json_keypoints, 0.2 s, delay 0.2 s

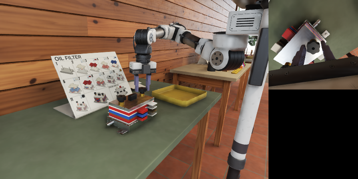R 523 224 129, 0 0 -100, -52 -86 0, 43. Base. Camera 96 832 346, 59 -76 -29, -79 -62 2
{"arm": {"points": [522.8, 224.0, 248.5, 539.1, 250.8, 128.5, 506.5, 197.1, 128.5]}, "base": [0.0, 0.0, 0.000]}

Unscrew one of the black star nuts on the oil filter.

{"arm": {"points": [522.6, 224.3, 248.4, 539.3, 239.1, 128.4, 505.7, 209.5, 128.4]}, "base": [-0.1, 0.0, 0.000]}
